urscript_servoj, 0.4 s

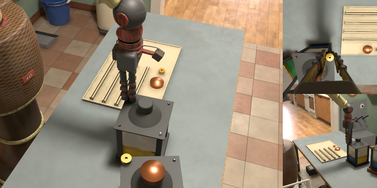R joints -1 24 29 83 0 44 167, 648 6 197, 0 0 -100, -23 97 0, 25. Torso joints 326. Base. Camera 977 -570 881, -31 62 -72, 88 47 2
servoj([-0.0101, 0.4110, 0.5090, 1.4475, -0.0022, 0.7648, 2.9215])
rq_move(207)
set_torso([0.326])
set_base([0.000, 0.000, 0.0000])

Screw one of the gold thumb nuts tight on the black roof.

servoj([-0.0108, 0.4098, 0.5099, 1.4482, -0.0013, 0.7612, 2.9366])
rq_move(185)
set_base([0.000, 0.000, -0.0001])
